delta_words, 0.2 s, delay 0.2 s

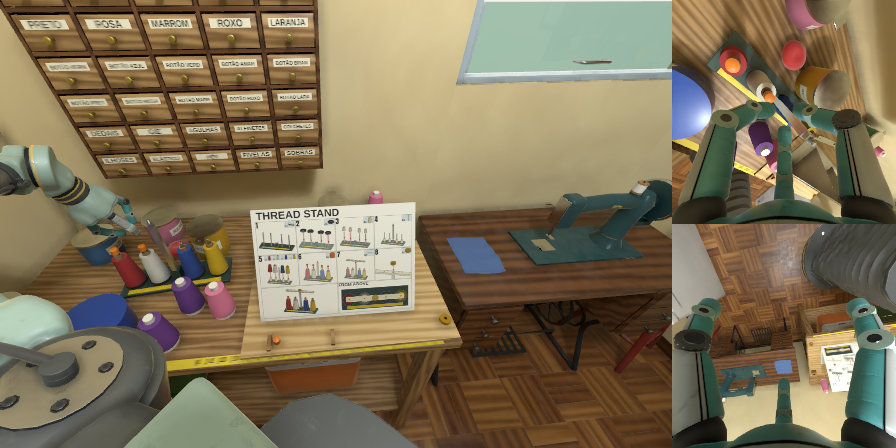R 456 132 -18, 0 100 0, -82 0 57, 142, tips 0 -82 147, 71 41 147, -71 41 147. L -537 475 546, 10 93 35, -3 -35 94, 25, tips 0 20 145, 18 -10 146, -19 -10 146. Base. Camera 1538, 0 65 76, 100 0 0

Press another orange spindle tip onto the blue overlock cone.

R near 1m500500500 L right 75 up 27 near 38 tipnear 3 ccw 8 tipleft 1 open 3t500501501i502499501m499499501 B500500500
